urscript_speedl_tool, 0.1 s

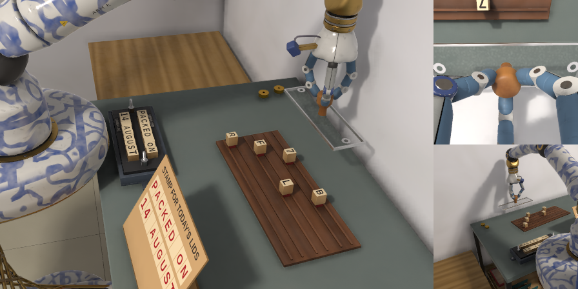R 239 558 909, -1 100 1, 20 0 98, 25, tips 0 -20 146, 18 11 146, -18 10 146. Base. Camera 1499, 2 61 80, 100 -3 0

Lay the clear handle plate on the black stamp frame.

speedl(in_tool([0.000, 0.000, 0.000, 0.00, 0.00, 0.00]), a=5)
rq_move(237)
set_thumb([0.000, 0.000, 0.000])
set_index([0.000, 0.000, 0.000])
set_middle([0.000, 0.000, 0.000])
set_base([0.000, 0.017, 0.00])
